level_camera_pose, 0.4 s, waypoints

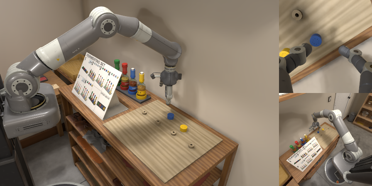R 164 664 1087, 0 100 3, 2 -3 100, 54, tips 0 -40 176, 30 124 157, 0 37 178, -30 124 157. Base. Camera 796, 0 50 86, 100 -1 0
R541666522500600503502497600054t500500500i500500500m500500500r500500500 B500500500

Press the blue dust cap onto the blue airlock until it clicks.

R547675515500600503502497600055m500500499r500500501
